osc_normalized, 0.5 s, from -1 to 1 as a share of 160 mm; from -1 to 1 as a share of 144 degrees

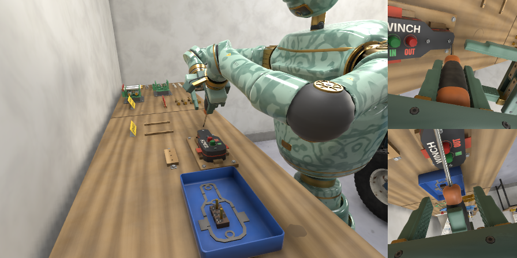R 434 -69 177, -1 71 -70, -100 -1 1, 59. L 434 -37 180, 0 -66 -75, 0 -75 66, 29. Base. Camera 619 662 375, -17 -92 -35, -98 20 -5

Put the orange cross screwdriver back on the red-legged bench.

[-0.001, 0.051, -0.055, 0.000, 0.000, 0.000, 0.65, 0.000, 0.000, 0.000, 0.000, 0.000, 0.000, 1.00, 0.000, 0.000, 0.000]
